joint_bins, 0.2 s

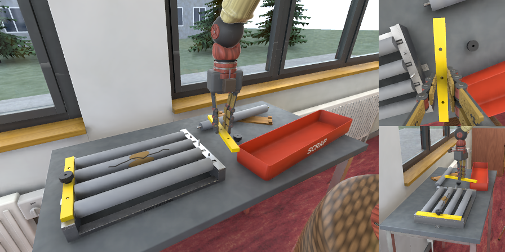R joints 11 6 36 101 1 37 -163, 512 -95 954, 1 0 -100, -49 -87 -1, 21. Torso joints 244. Camera 141 354 1254, 68 -57 -46, -66 -75 -3

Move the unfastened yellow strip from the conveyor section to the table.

128 138 135 125 127 114 129 23 128
